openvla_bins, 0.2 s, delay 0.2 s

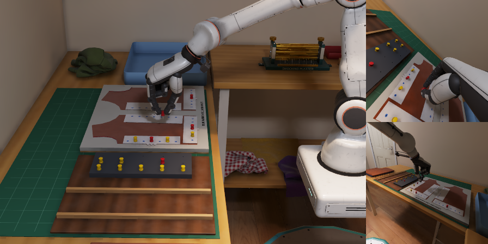R -64 -40 1576, -5 83 55, -100 -4 -2, 0, tips 21 53 176, 23 80 178, 10 64 89, -15 61 80, -31 59 72. Base. Camera 785, 1 -89 -46

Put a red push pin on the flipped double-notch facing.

118 120 159 128 128 128 0 128 128 128 128 128 128 128 128 128 128 128 128 128 128 128 128 128 128
